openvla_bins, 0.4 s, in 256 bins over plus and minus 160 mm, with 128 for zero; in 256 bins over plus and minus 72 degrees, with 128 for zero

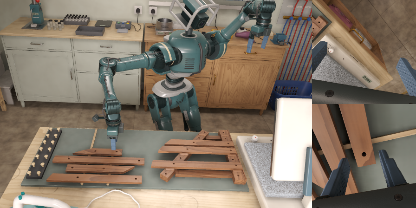R -197 187 1285, -5 83 55, -2 -55 83, 47. L 518 -288 1403, -5 84 54, 81 -29 52, 110. Base. Camera 952, 5 -83 -55

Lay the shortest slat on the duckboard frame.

88 140 134 128 128 128 110 128 128 128 128 128 128 255 128 128 128
